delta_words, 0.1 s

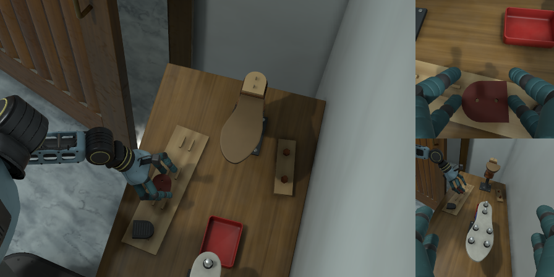R -61 1295 137, 23 36 91, 96 -26 -14, 112, tips 19 -66 131, 19 66 131, -19 66 131, -19 -66 131. L -57 1608 653, 66 74 -10, -15 0 -99, 52, tips 19 34 131, 19 -34 131, -19 -35 131, -19 36 131. Base. Camera 1706, 3 90 43, 100 -3 0

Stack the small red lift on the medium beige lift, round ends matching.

R right 0 tipaway 0 L right 19 up 60 away 36 cw 1 open 1t500500500i500500500m500501500r500498500 B500500500
